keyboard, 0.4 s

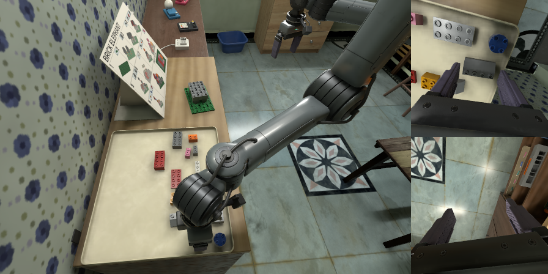R 355 482 854, 0 100 0, -89 0 -45, 94. L -4 561 139, 0 100 0, 12 0 -99, 70. Base. Camera 609, 2 79 61, 100 -3 0

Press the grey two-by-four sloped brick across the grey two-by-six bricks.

L> a1 f2
